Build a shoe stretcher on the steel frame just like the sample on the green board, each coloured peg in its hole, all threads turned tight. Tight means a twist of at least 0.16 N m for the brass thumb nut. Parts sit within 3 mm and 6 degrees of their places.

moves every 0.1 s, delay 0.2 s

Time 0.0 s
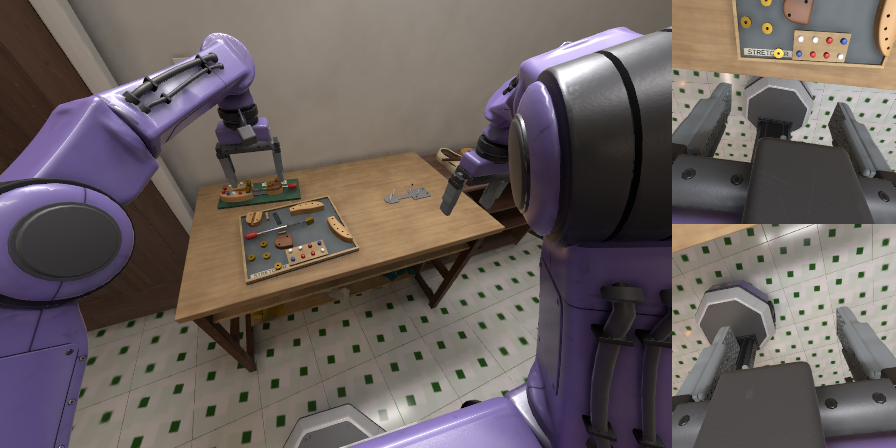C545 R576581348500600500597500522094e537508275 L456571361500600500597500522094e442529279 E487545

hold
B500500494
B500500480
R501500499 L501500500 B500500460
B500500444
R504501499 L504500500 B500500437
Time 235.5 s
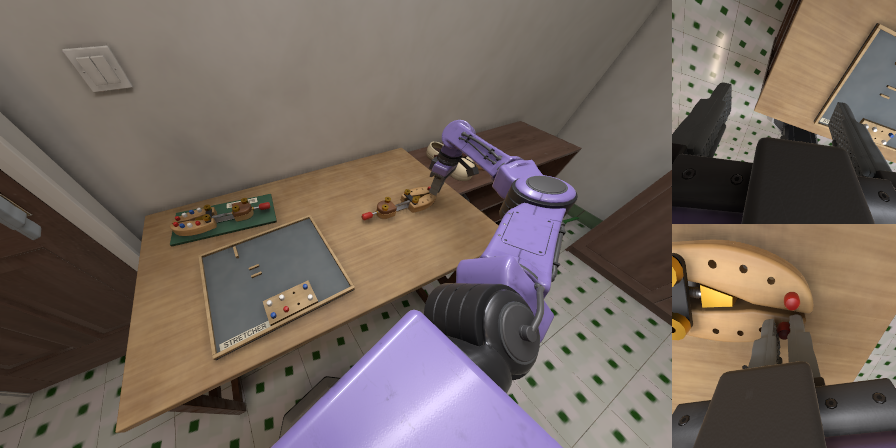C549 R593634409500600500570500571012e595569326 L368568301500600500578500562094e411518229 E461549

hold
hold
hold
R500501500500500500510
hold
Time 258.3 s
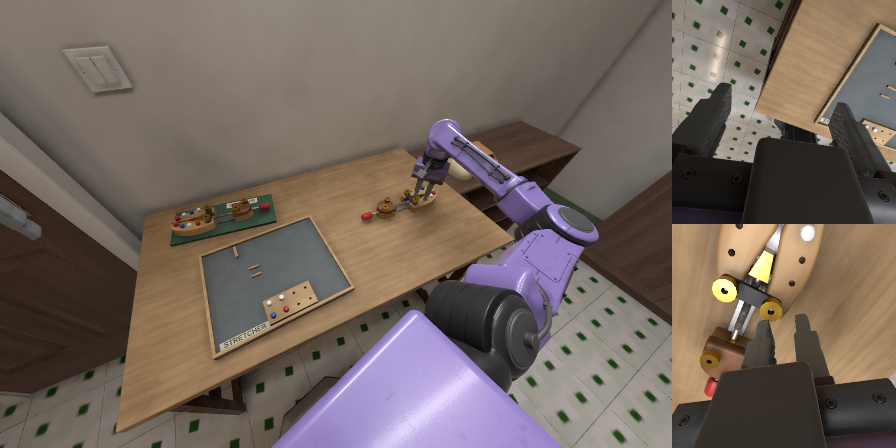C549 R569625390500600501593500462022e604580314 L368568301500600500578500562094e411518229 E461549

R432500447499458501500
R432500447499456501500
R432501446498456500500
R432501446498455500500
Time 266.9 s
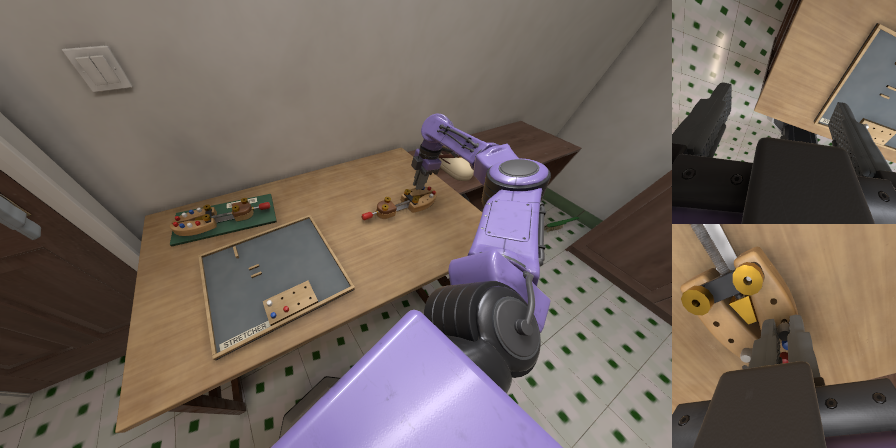C549 R579632416500600500479501598012e586565333 L368568301500600500578500562094e411518229 E461549

R500506499
R500506500
R500505500
hold
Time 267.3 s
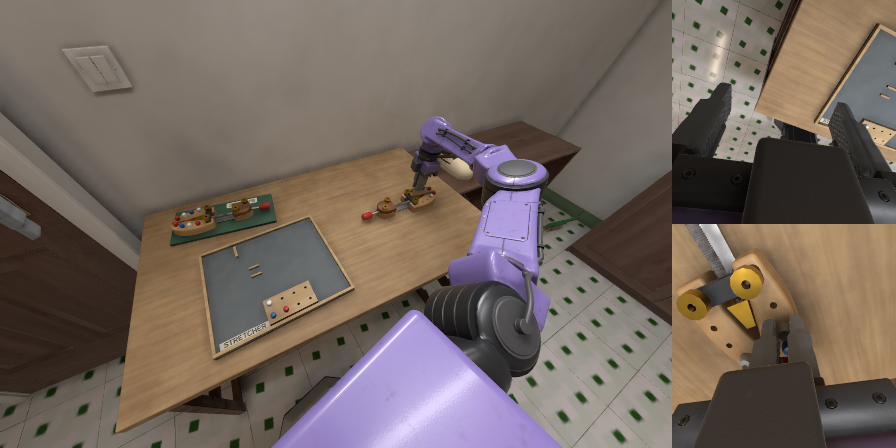C549 R579634415500600500479500598012e586566333 L368568301500600500578500562094e411518229 E461549

hold
hold
R500501500500500500510
hold
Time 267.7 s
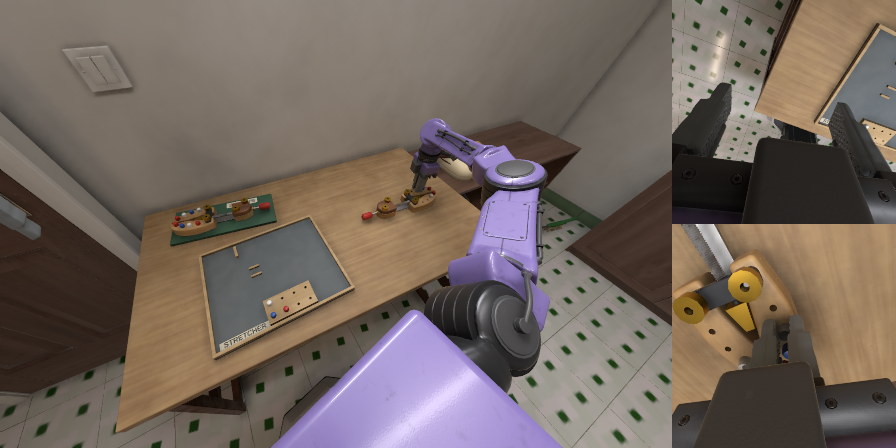C549 R579635416500600500479500598012e585566333 L368568301500600500578500562094e411518229 E461549

R500500500
hold
hold
hold
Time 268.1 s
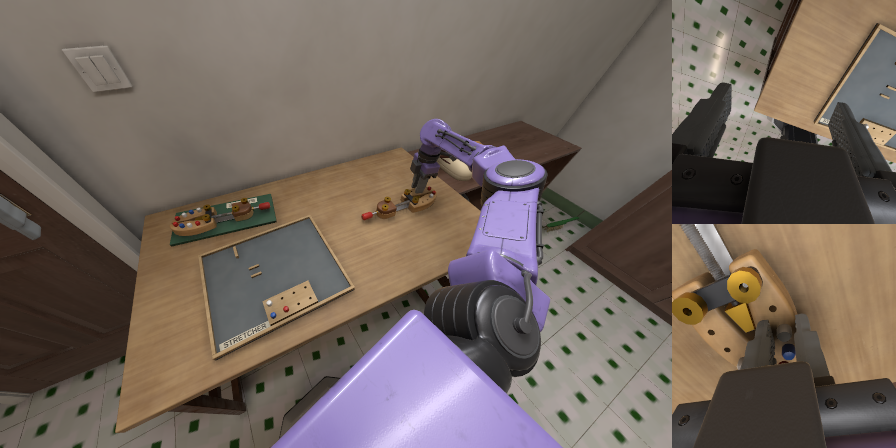C549 R579635415500600500479500598022e585566333 L368568301500600500578500562094e411518229 E461549

hold
R500490500
R499481498
R491473491
R481473480500499500500
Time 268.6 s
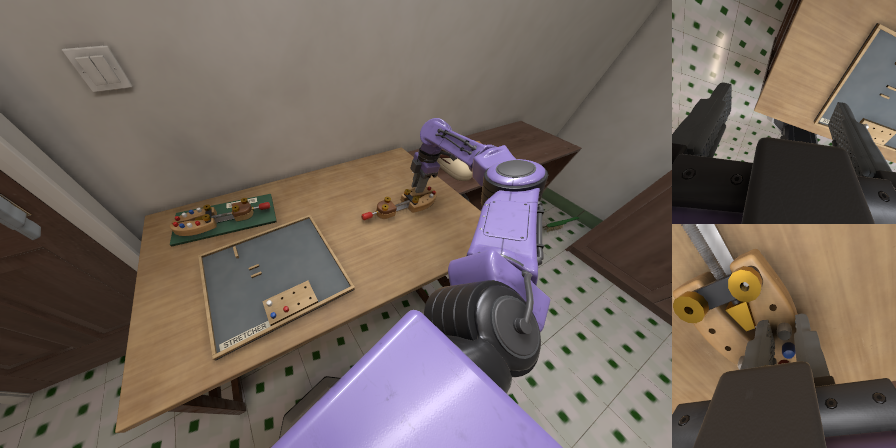C549 R579633415500600500479500598022e586565333 L368568301500600500578500562094e411518229 E461549

R466479466500498500500
R454487453500496500500
R446494445500495500500
R442498442500494500500
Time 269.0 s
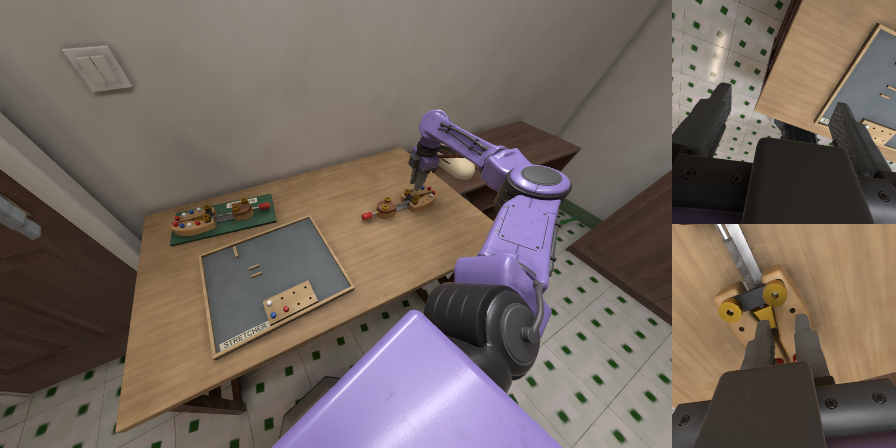C549 R570626407500600500477500597022e594568326 L368568301500600500578500562094e411518229 E461549

R441499441499494500500
R441500441499494501500
R442500440499494501500
R442500440499494501500
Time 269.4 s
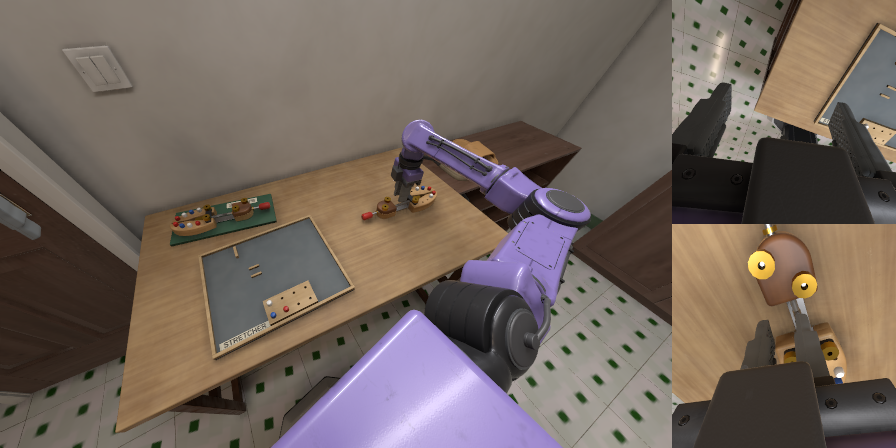C549 R551625388501600501471499596022e601574320 L368568301500600500578500562094e411518229 E461549

R442500440499493500500
R441500440498493500500
R441501440498493500500
R441501440498493501500
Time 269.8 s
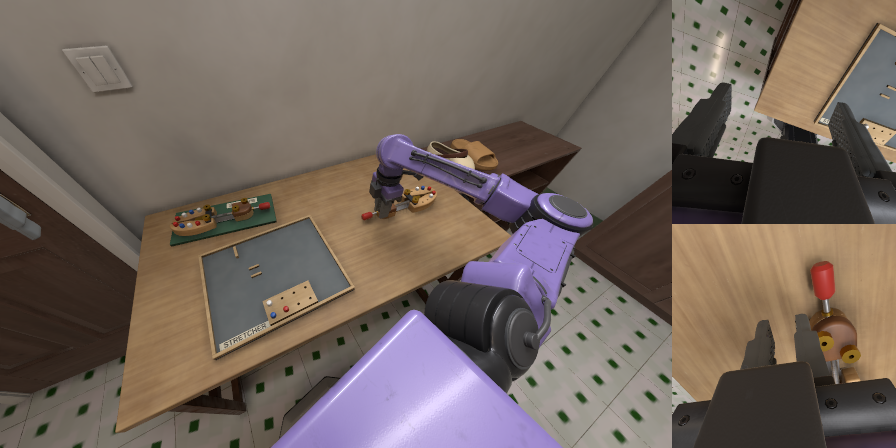C549 R532625369501600501464499593022e600574320 L368568301500600500578500562094e411518229 E461549

R442501440499493501500
R442500439499493501500e470473526
R442500439499494500500e462470529
R441501439499494500500
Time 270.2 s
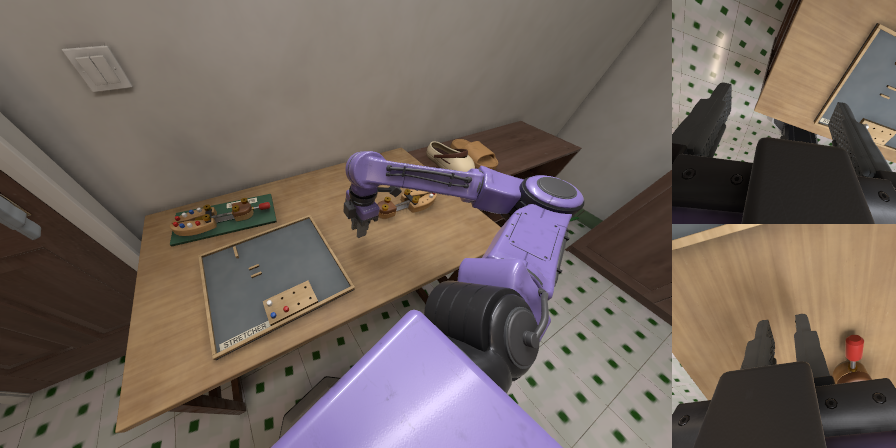C549 R513625351500600501457499590022e594567327 L368568301500600500578500562094e411518229 E461549

R441501439499494501500
R441501440499493501500
R442500440499493501500e429468522
R442501439499494501500e422472517
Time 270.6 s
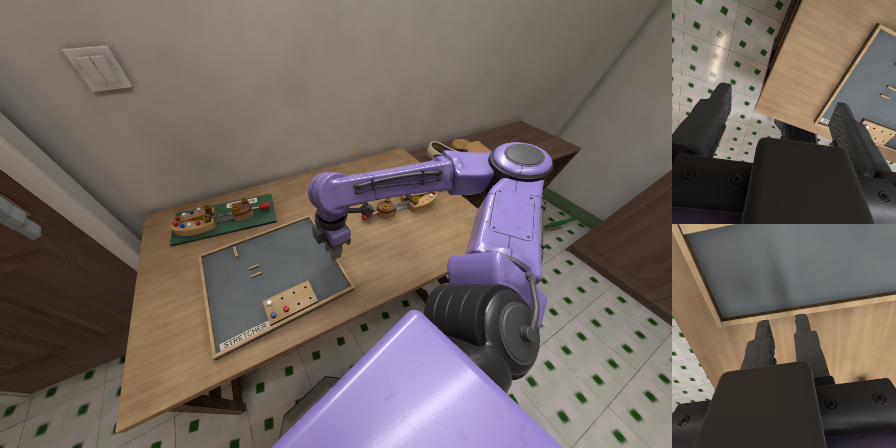C549 R494625332501600501451500587022e577555337 L368568301500600500578500562094e411518229 E461549

R442501439499494501500e418476510
R442502440499494501500e416481503
R447506445499495501500e422488498
R455510452499496501500e432496494
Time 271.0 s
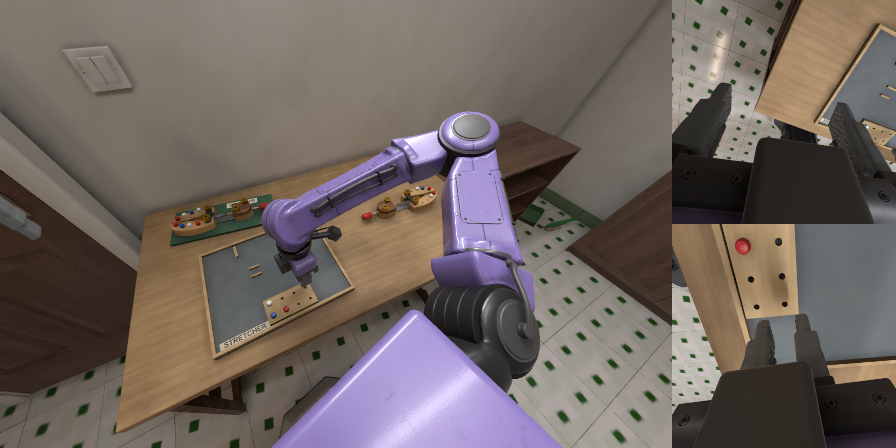C549 R476625313501600501445499583022e550546341 L368568301500600500578500562094e411518229 E461549

R468515465
R480517477
R489515489
R496511495
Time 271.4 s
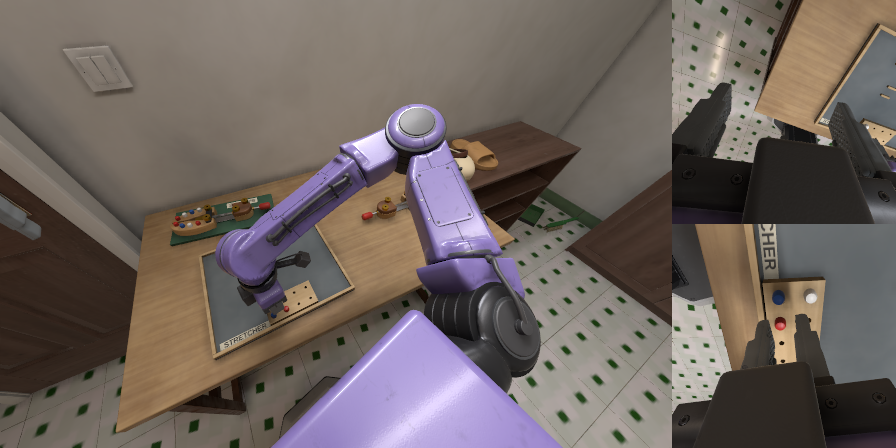C549 R464629300501600501442499582022e532545340 L368568301500600500578500562094e411518229 E461549

hold
R500502499
hold
hold
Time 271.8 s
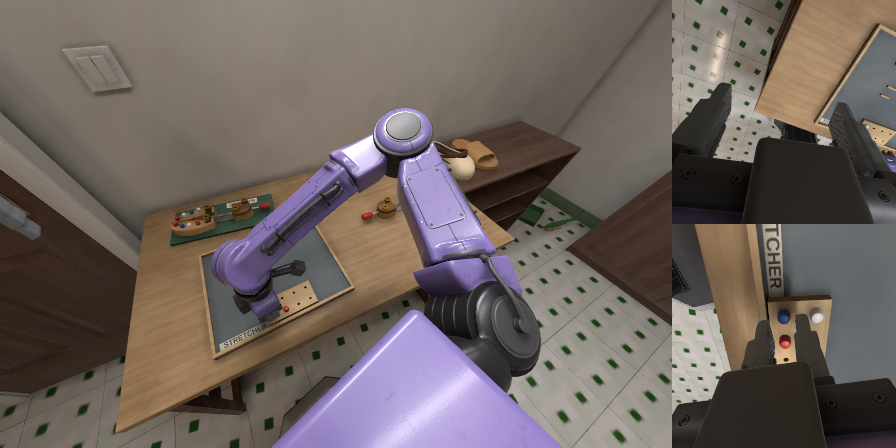C549 R462632299500600500442500581022e529546339 L368568301500600500578500562094e411518229 E461549

R500507500
R500513500
R500517500
R500516499
R499512500
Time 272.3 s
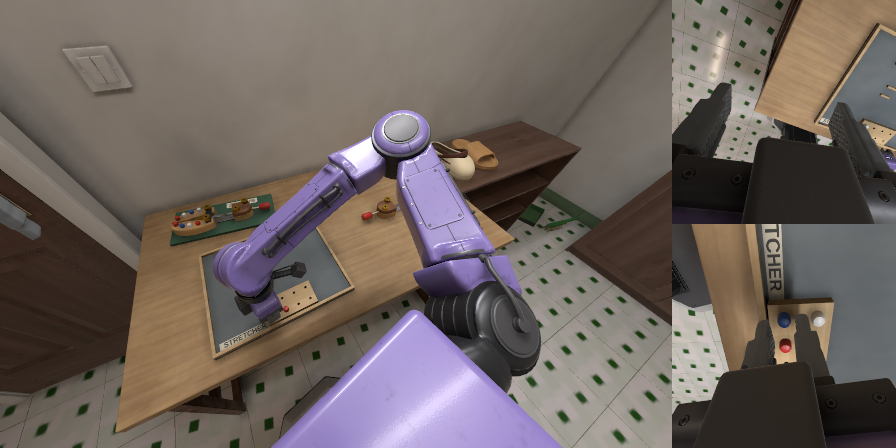C549 R462635299500600500442500581022e528548340 L368568301500600500578500562094e411518229 E461549

R500508500
R500504500
hold
hold
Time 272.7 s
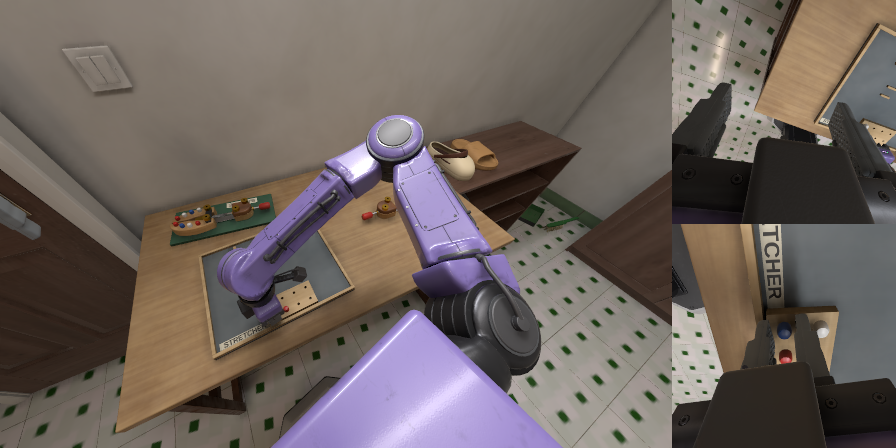C549 R462638299500600500442500581022e527549340 L368568301500600500578500562094e411518229 E461549

hold
R500500500500500500478
hold
hold
hold
